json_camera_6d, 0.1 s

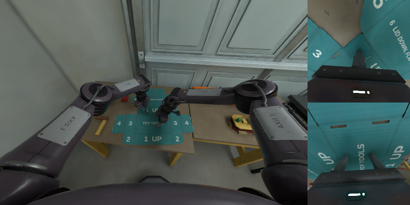R 27 134 740, -35 62 71, 1 75 -66, 70. L -84 55 801, 0 66 75, 70 -54 47, 0. Base. Head 0 49. Camera 663, 0 -66 -75
{"right": {"position": [0.027, 0.134, 0.740], "rotation": [0.938, 0.223, 0.265, 0.006, 0.754, -0.657], "gripper": 0.070}, "left": {"position": [-0.084, 0.055, 0.801], "rotation": [-0.714, -0.529, 0.458, 0.700, -0.538, 0.470], "gripper": 0.000}, "base": [0.000, 0.000, 0.000], "head": [-0.001, 0.851]}

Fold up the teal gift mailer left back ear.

{"right": {"position": [0.028, 0.140, 0.747], "rotation": [0.940, 0.217, 0.262, 0.009, 0.754, -0.656], "gripper": 0.070}, "left": {"position": [-0.088, 0.048, 0.794], "rotation": [-0.714, -0.529, 0.458, 0.700, -0.539, 0.468], "gripper": 0.000}, "base": [0.000, 0.000, 0.000], "head": [0.000, 0.849]}
